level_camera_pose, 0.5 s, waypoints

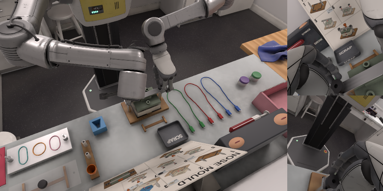R -54 601 427, 0 100 0, -9 0 100, 27, tips 15 28 134, 26 71 136, 7 72 135, -11 46 60. L 81 601 489, 0 100 1, -52 0 86, 27, tips 15 -27 134, 26 -71 136, 7 -71 135, -12 -46 60. Base. Camera 716, 1 81 59, 100 -1 0
R486650357500600500491500600027t500500500i500500500m500500500r500500500 L520650372500600501448500586027t500500500i500500500m500500500r500500500 B500500500

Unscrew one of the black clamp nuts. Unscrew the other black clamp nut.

R486650357500600500579500562034t499497500i500504500m500503500r500499508 L520650373500600501546500589034t500502500i500494500m500495500r501503510
